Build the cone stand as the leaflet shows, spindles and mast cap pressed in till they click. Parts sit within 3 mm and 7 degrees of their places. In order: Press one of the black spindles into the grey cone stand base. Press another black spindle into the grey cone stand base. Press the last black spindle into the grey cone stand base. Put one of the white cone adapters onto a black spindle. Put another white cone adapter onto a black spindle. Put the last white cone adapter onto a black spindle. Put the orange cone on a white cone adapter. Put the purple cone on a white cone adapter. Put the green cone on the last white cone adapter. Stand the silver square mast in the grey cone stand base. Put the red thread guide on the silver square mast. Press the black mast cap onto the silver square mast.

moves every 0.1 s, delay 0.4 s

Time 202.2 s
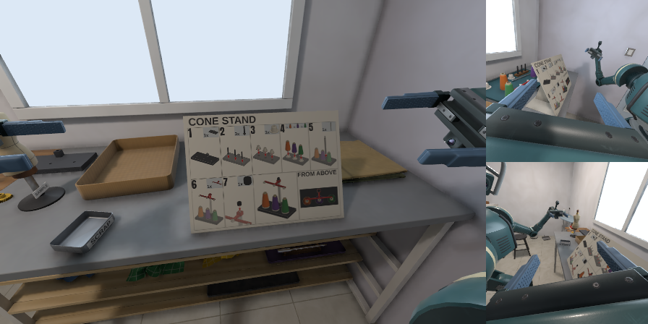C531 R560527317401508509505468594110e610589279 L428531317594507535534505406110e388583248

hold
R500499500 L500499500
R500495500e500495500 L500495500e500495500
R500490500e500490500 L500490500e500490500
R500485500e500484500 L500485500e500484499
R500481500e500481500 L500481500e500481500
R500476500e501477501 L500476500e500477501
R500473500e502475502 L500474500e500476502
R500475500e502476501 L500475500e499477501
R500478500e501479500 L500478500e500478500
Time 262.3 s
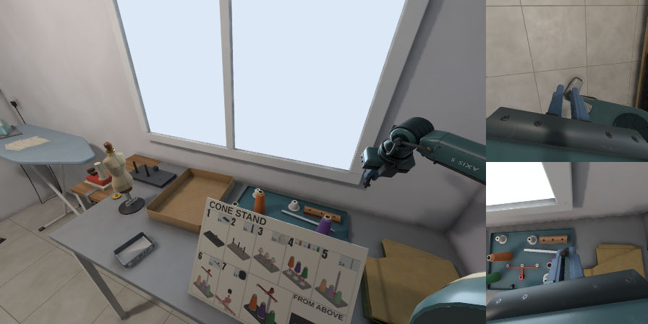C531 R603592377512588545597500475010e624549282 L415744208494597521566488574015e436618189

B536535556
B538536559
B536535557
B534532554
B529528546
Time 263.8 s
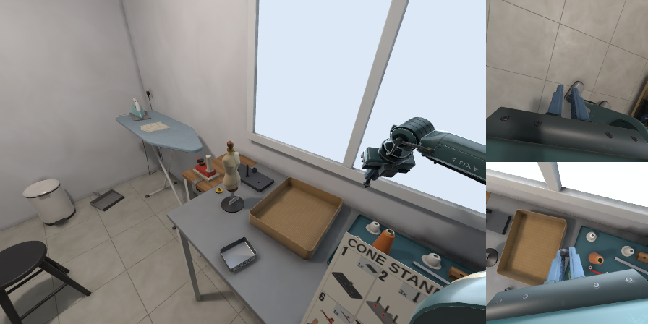C531 R603592378511588546597501475010e623549283 L414744209494597522566488574015e435618190

B556506561
B548504553
B536503540
B522501525
hold
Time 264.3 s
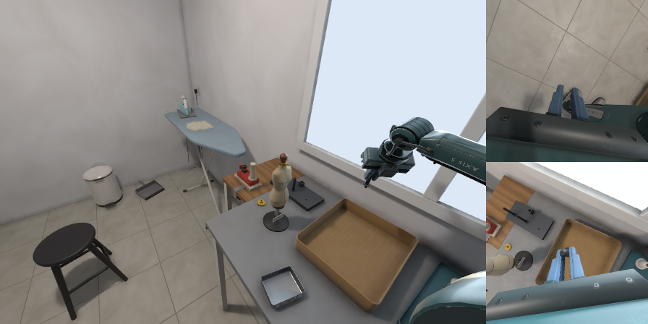C531 R603593377512589545597500475010e624549282 L415744207494598521566488574015e436618188

hold
hold
hold
hold
hold
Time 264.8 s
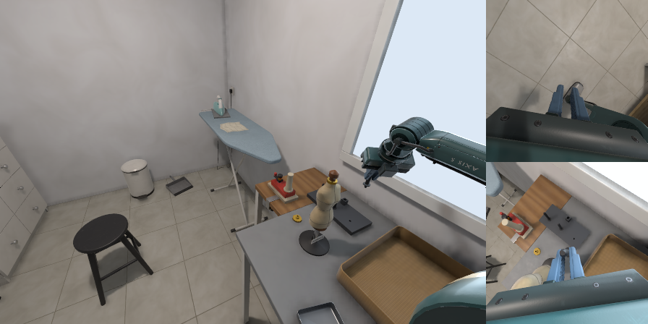C531 R604593377512588545597500475010e625549282 L415744207494598521566488574015e437618188

hold
R502509503
R504519507
R507534513
R510543517
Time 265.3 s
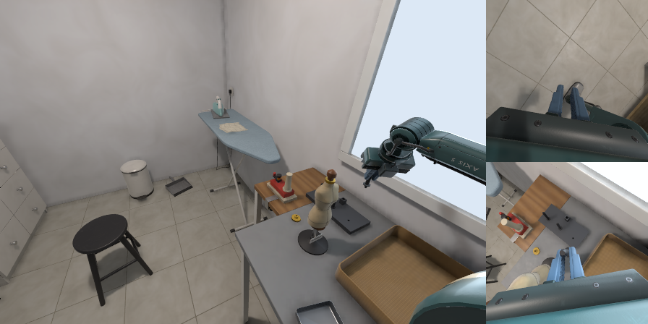C531 R603592377512588545597500475010e624549282 L415744208494597521566488574015e436618189

R511550519
R512551519501501500500
R511553518
R510553516
R507548512
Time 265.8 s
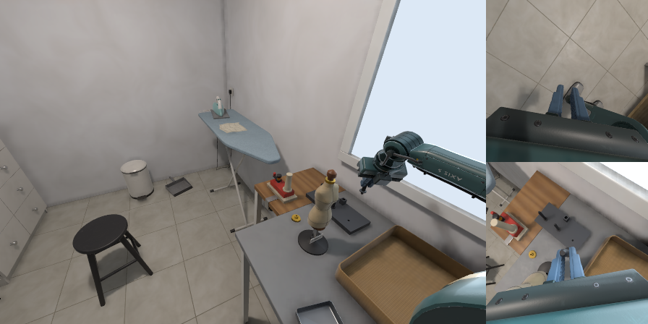C531 R606605382511589545597500475010e622555285 L415744208494597521566488574015e436618189

R505542508
R503532505
R502521502
R501510501
hold
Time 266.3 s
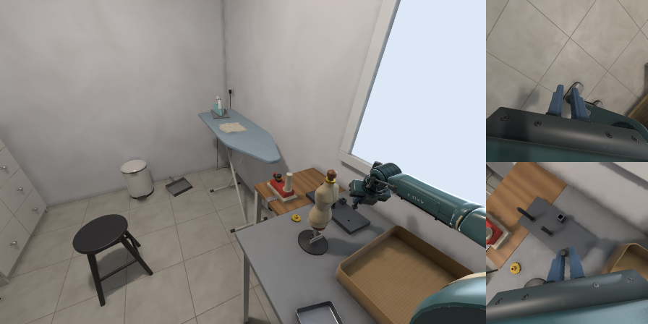C531 R611632391511588545597501474010e614571292 L415744208494597521566488574015e436618189

hold
hold
hold
hold
R500500499
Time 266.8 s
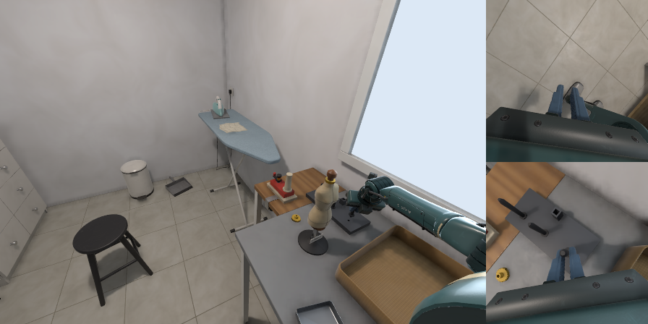C531 R612643392511588546597501474010e610576294 L415744208494597521566488574015e436618189

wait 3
R500504500
R499508500500501500500
R498510500
R499510500
R500509500
R500507500
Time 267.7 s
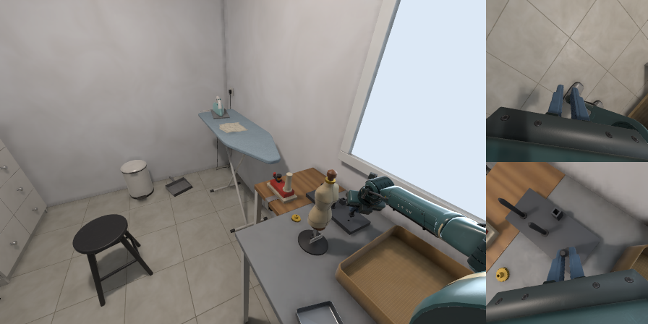C531 R612643392511588546597501474010e610576294 L415744208494597521566488574015e436618189

R500506500
R501506500
R501507500
R500507500499500500500
R500507500
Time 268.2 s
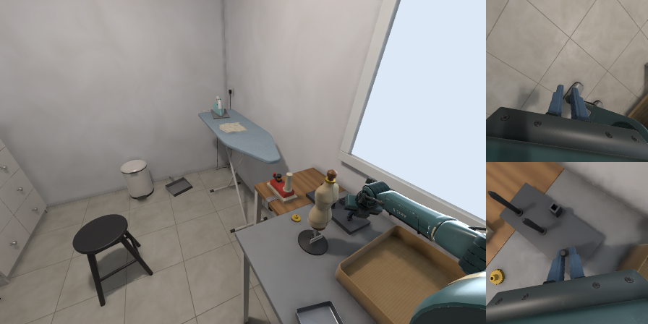C531 R611648392512588546596501473010e608578295 L415744208494597521566488574015e436618189

R500506500
R500509499
R501512499
R501514499
R501517499
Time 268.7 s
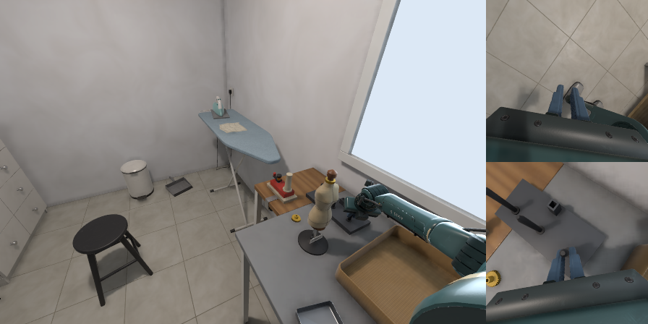C531 R612651392512588545596501473010e606579296 L415744208494597522566488574015e437618189

hold
R501516499
R501511499
R501507499
R501502499
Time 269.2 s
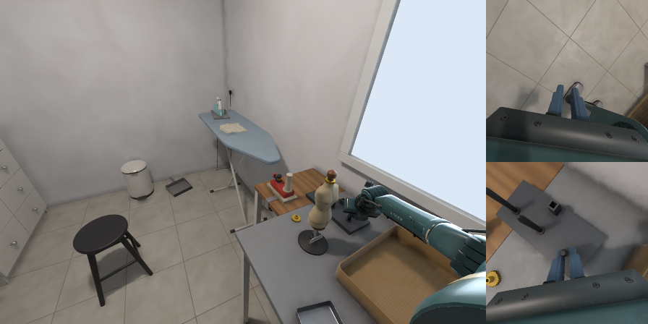C531 R612651393512588547596501473010e607580297 L415745208494597522566487574015e437618190

R501498499
R501497499
hold
hold
R500499500500500500500
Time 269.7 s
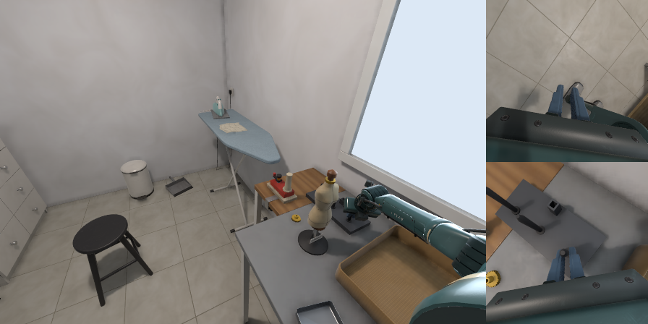C531 R612651392512588546596501473010e607579295 L415744208494597522566488574015e437618189

hold
hold
hold
R500500500
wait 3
R500500500500500500519
hold
hold
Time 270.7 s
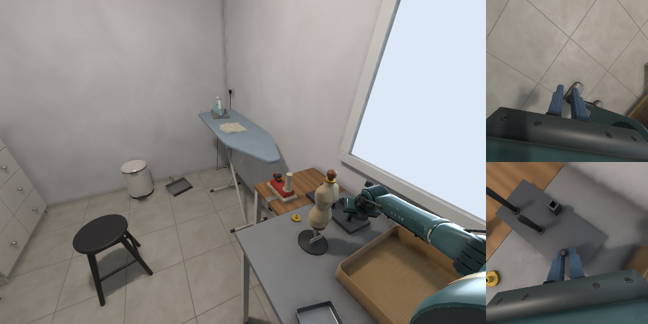C531 R611651392512588546596501474010e607579295 L415744208494597521566488574015e436618189

hold
hold
hold
R500498500
R500491499499500500500
R501481499
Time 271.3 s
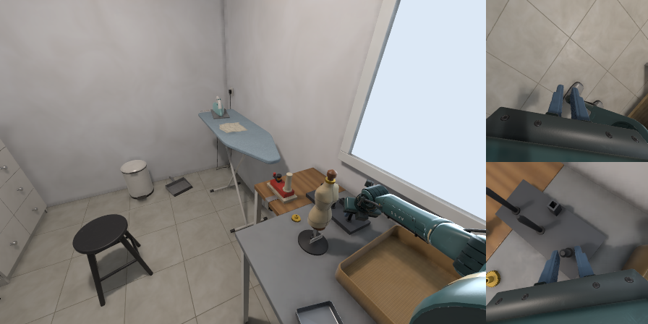C531 R612651392512588546596501474029e607579295 L415744208494597521566488574015e436618189

R500470499
R500462499500500500526
R499456497
R497453495
R495451491
R494452488
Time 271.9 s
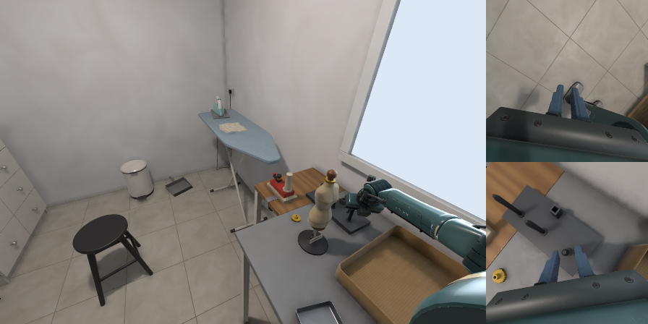C531 R612643392512588546596501474029e610576294 L415744208494597521566488574015e436618189

R494453484
R493454483
R492454482
R492456482
R494461485
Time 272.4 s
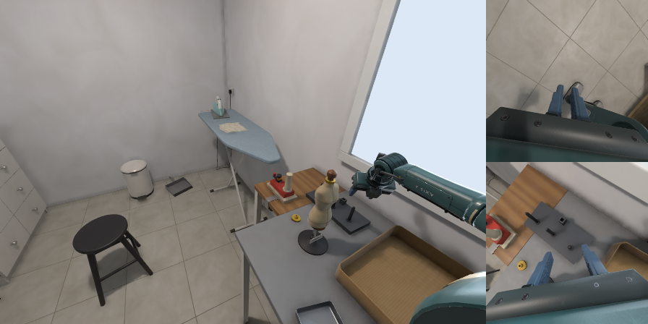C531 R610618388512588546596501474055e618563289 L415744208494597521566488574015e436618189

R495468487
R496478491499500501500
R497486494
R499493498
hold
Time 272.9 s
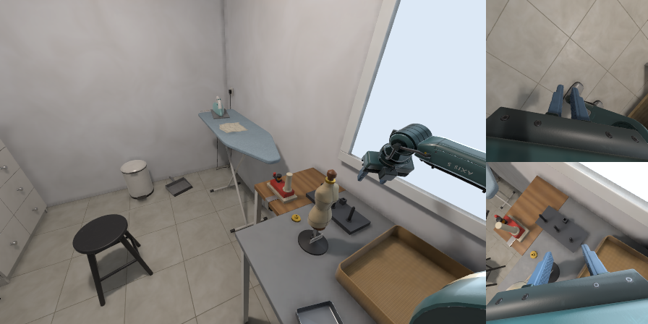C531 R606595379512588546596500474055e624550283 L415744208494597521566488574015e436618189

R500500500
hold
B499500499
B491500491
B478499478
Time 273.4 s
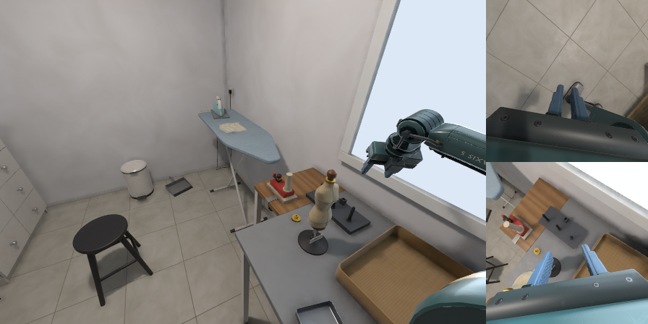C531 R605588376511589545596501474055e625547281 L415744208494597521566488574015e436618189

B464499463
B452500450
B443500442
B438500437
B438500436
B441501439
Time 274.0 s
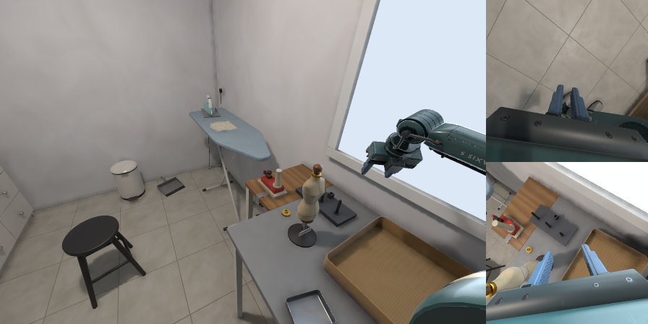C531 R605588376512589545596501474055e625546281 L415744207494598521566488574015e437618188

B449501447
B459500458
B473499472
B488499486
B495498492
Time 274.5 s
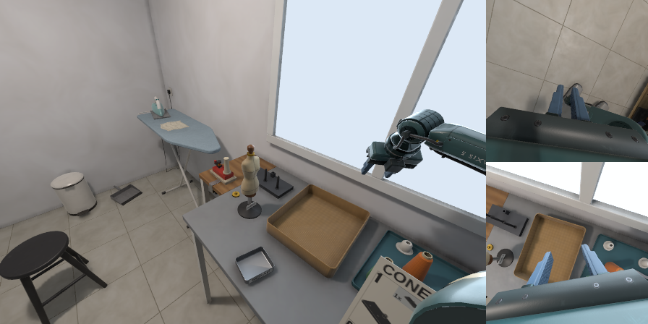C531 R605588376511588545596501474055e624546281 L414744208494597522566488574015e436618189

B492492487
B482485476
B472478464
B465473455
B461470449
